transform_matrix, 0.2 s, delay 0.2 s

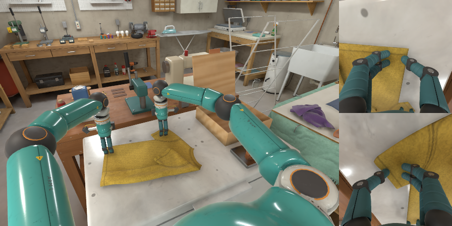R 665 -127 868, 0 0 -100, -98 19 0, 25, tips 0 -22 146, 12 21 147, -12 21 147. L 650 134 868, 0 0 -100, 98 -17 0, 23, tips 0 21 145, 12 -20 146, -12 -19 146. Base. Camera -8 133 1424, 77 -35 -53, -41 -91 0
right matrix: -0.186 -0.982 0.002 0.665 -0.982 0.186 -0.004 -0.127 0.003 -0.003 -1.000 0.868; gripper: 0.025; thumb: 0.000 -0.022 0.146; index: 0.012 0.021 0.147; middle: -0.012 0.021 0.147
left matrix: 0.173 0.985 0.001 0.650 0.985 -0.173 -0.002 0.134 -0.001 0.001 -1.000 0.868; gripper: 0.023; thumb: 0.000 0.021 0.145; index: 0.012 -0.020 0.146; middle: -0.012 -0.019 0.146
base: 0.000 0.000 0.000

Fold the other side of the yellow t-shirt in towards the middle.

right matrix: -0.186 -0.983 0.000 0.665 -0.983 0.186 -0.005 -0.127 0.005 -0.001 -1.000 0.867; gripper: 0.011; thumb: 0.000 -0.013 0.146; index: 0.012 0.013 0.147; middle: -0.012 0.013 0.147
left matrix: 0.173 0.985 0.001 0.650 0.985 -0.173 -0.001 0.134 -0.001 0.001 -1.000 0.865; gripper: 0.012; thumb: 0.000 0.014 0.146; index: 0.012 -0.014 0.147; middle: -0.012 -0.013 0.147
